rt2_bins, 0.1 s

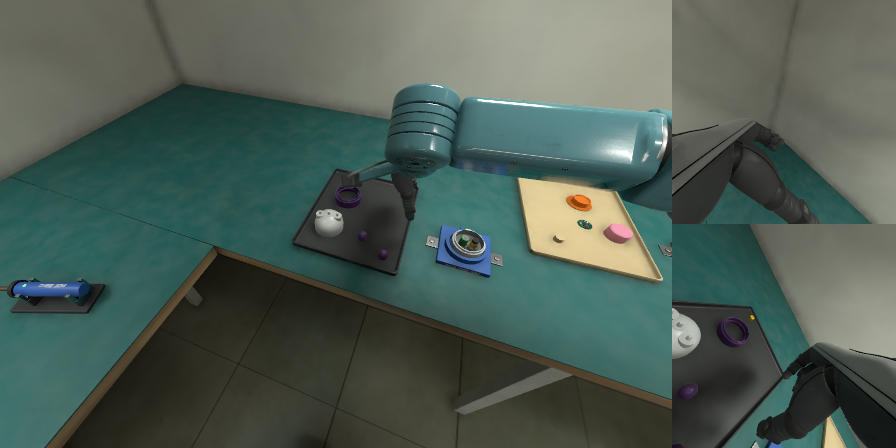R 588 -84 74, 3 -25 -97, 100 2 3, 44, tips 15 6 125, 15 87 125, 6 43 74. L 531 153 432, 69 -45 -57, -57 -82 -4, 96, tips 15 12 123, 21 -106 124, 4 -106 125. Base. Camera 216 8 406, 66 7 -75, 10 -99 0

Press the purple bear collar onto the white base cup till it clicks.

0 137 145 129 130 129 128 137 128 128 128 128 128 128 128 128 128 128 128 128 128 128 128 0 128 128 128 128 128 128 128 128 128 128 128 128
